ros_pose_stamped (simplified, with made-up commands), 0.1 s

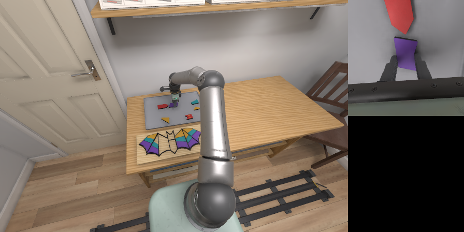R 691 -39 24, 2 -1 -100, 99 -13 2, 33. Base. Head -14 50. Camera 7 132 726, 62 -15 -77, -23 -97 0
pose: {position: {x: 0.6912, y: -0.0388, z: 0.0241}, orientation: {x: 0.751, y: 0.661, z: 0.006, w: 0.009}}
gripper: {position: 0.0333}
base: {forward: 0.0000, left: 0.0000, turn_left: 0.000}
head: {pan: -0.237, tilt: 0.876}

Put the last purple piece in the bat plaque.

pose: {position: {x: 0.6844, y: -0.0361, z: 0.0446}, orientation: {x: 0.759, y: 0.651, z: 0.007, w: 0.010}}
gripper: {position: 0.0007}
base: {forward: 0.0000, left: -0.0001, turn_left: 0.000}
